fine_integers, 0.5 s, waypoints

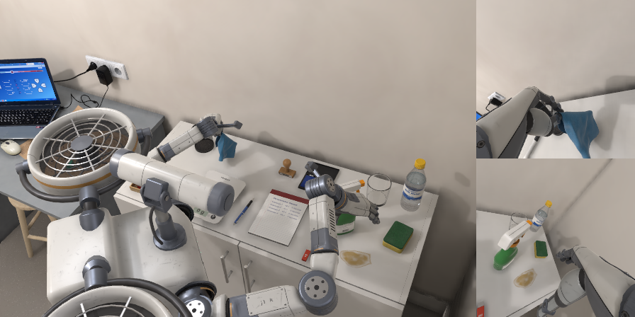R 531 9 232, 0 0 -100, 100 0 0, 96, tips 15 -12 123, 21 106 124, 4 106 125, -13 107 122, -28 104 102. L 290 619 137, 6 23 -97, -26 -94 -24, 0, tips 18 -50 120, 26 -58 126, 4 -44 120, -10 -43 56, -22 -42 51. Camera 95 -703 1303, 14 70 -70, 95 -29 -10
53115,865,23226,22204,22222,6,9600,1492,-1201,12307,2112,10563,12425,394,10631,12533,-1256,10666,12163,-2816,10434,10224,28998,61924,13666,-28727,3873,-374,0,1807,-4961,12027,2638,-5821,12623,395,-4438,11960,-1049,-4281,5641,-2181,-4173,5129

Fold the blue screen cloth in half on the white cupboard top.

53126,867,23230,22208,22221,15,9600,1492,-1200,12307,2112,10562,12425,393,10631,12533,-1256,10666,12164,-2816,10434,10224,32454,59375,12077,-29046,3914,-334,4,1916,-7045,10741,1990,-3769,11715,493,-4000,11684,-1060,-4233,5660,-2129,-4147,5146
